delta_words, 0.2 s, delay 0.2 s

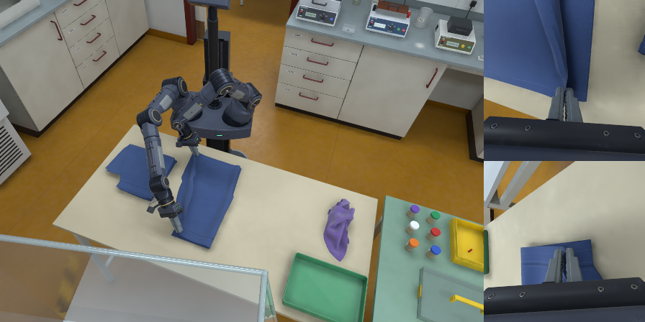R -219 1372 720, 38 72 -59, -74 61 27, 5. L -180 1378 1173, 33 93 -12, -88 36 32, 3. Base. Camera 1410, 4 77 63, 100 -5 0

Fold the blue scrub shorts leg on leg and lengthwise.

R left 1 down 2 open 2 L left 1 down 4 close 3 B500500500
